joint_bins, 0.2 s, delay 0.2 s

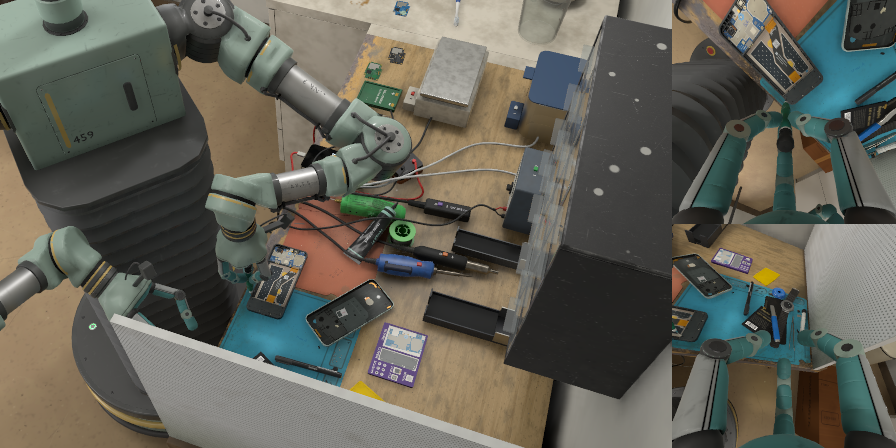R joints 78 31 -127 142 15 -94 -130, 411 -30 141, 71 50 -50, 49 -86 -15, 36, tips 0 -26 146, 23 13 147, -22 12 146. L joints 64 36 -82 134 112 -123 -12, 328 129 100, 0 0 -100, 87 49 0, 6, tips 0 14 146, 9 -5 147, -8 -3 146. Torso joints 377. Base. Camera 1015 -79 1259, -50 29 -82, 48 87 1

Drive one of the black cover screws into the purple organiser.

127 128 128 127 127 128 128 64 128 128 128 128 128 128 128 128 128 118 127 140 128 135 112 46 60 128 128 128 128 128 128 128 128 128 129 128 128 128
